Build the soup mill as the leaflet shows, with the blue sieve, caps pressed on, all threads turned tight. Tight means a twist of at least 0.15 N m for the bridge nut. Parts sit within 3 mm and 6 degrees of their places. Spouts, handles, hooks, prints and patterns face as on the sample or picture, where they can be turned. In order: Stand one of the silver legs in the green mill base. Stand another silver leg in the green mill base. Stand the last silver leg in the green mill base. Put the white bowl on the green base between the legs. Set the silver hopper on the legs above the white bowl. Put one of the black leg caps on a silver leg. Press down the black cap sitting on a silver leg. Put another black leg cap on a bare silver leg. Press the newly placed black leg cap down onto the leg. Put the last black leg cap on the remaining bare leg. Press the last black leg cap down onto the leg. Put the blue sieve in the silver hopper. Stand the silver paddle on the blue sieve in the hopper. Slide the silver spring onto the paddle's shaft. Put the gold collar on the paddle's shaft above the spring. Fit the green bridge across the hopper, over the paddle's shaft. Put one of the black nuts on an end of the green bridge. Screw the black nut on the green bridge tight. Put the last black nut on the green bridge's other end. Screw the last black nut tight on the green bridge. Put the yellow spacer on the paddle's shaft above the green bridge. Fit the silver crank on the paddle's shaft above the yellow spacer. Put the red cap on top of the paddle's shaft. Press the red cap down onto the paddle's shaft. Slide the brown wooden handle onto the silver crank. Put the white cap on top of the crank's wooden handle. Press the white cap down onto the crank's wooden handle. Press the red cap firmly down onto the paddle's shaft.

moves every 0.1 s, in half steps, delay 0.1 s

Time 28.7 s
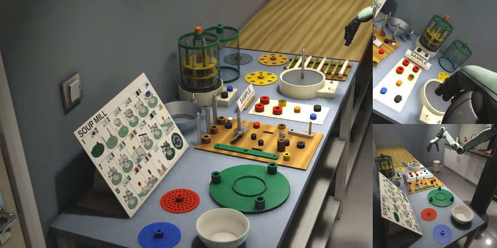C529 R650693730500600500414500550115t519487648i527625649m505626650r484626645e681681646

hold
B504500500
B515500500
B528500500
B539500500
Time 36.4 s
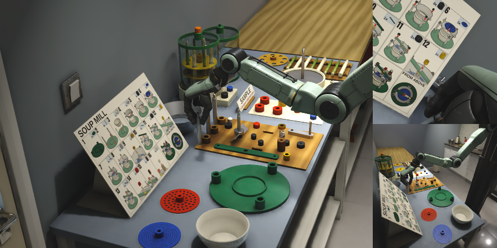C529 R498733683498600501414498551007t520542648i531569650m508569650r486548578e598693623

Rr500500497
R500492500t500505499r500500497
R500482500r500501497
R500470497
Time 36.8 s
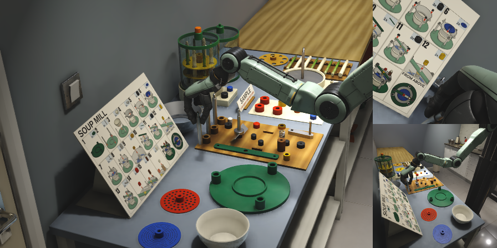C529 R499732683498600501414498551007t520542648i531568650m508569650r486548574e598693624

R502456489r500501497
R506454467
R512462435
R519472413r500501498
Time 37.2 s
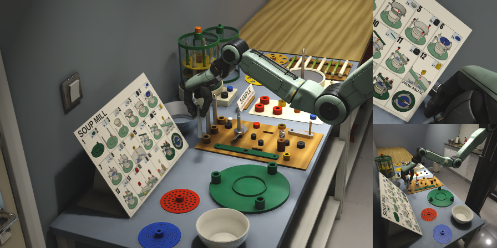C529 R499723677498600501414498551007t520542649i531568650m508569650r486550570e597693622

R519480403
R520488400
R521492402
R521494402
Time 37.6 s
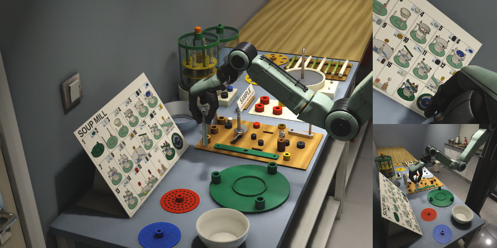C529 R504719656498600501414497551007t520542649i531568650m508569650r486551569e602700612

R521498402
R519504403
R517508407
R516514422
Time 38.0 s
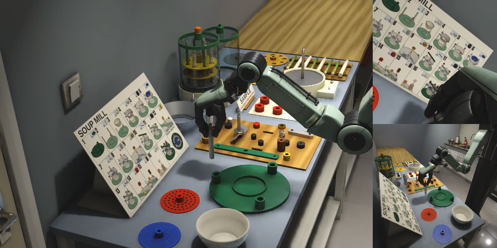C529 R508719634498600501414497551007t520542649i531568650m508569650r486551569e607706601

R512520447
R506518471
hold
hold
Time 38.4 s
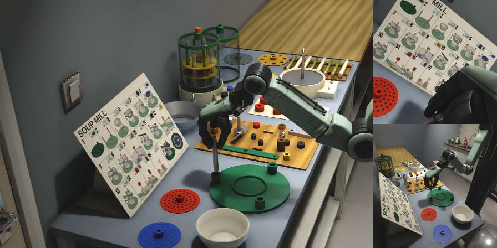C529 R510722624498600501414498551007t520542649i531568650m508569650r486551569e612708596

R500500500
hold
R500502497
R500508497501498502500
R500512497
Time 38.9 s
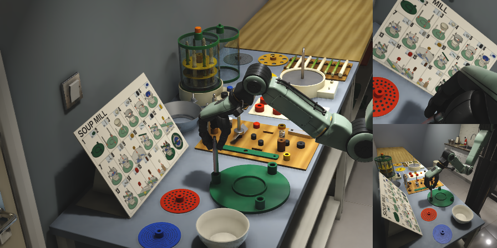C529 R510722624498600501414498551007t520542649i531568650m508569650r486551569e612708596

R502512499
R500510500
R500512500
R500510500
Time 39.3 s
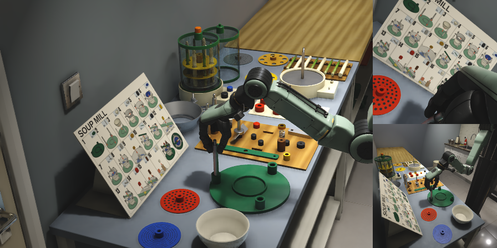C529 R510725624498600501413497550007t520542649i531568650m508569650r486551569e614709595

hold
R500506500
hold
hold
R500512500t501512496i499494498m499494497r500500501
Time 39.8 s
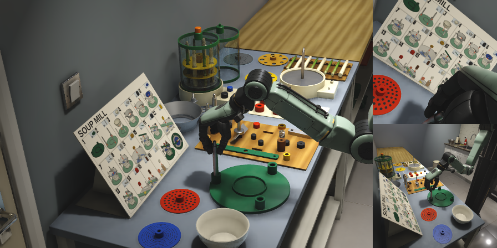C529 R510726624497600501413497550007t520542649i531568650m508568650r486551569e614709595

R500518500t502520493i498490496m499490495
R502524499t503524491i498488495m499488494
R502528499r500501499
R500530500t502522492i498489496r500501498
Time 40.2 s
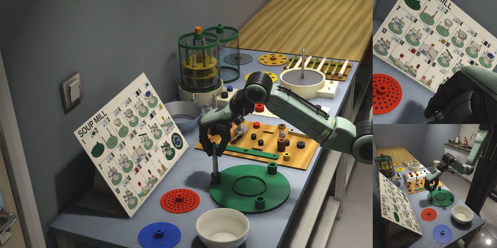C529 R510728623497600501413497550004t520544648i531567649m508567649r486551570e615710595

R500530500
R503530500
R503528500
R500520500
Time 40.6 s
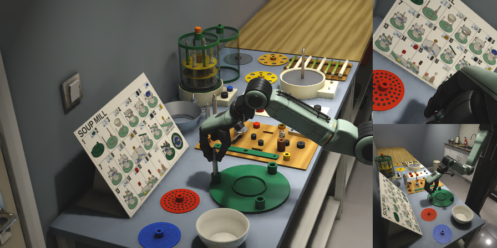C529 R510733624497600501413497550003t520545648i531568650m508567649r486552568e617710594

hold
R500518500500500497500
hold
hold
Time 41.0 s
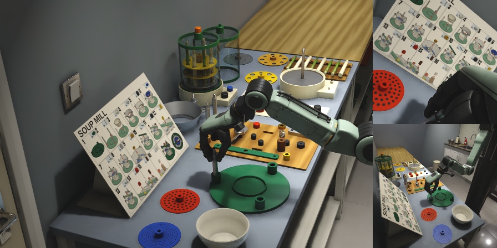C529 R510733624497600502413496550003t520545648i531568650m508567649r486552568e617710594

R504518499
R506518501
R506518501
Ri497488495m500490496
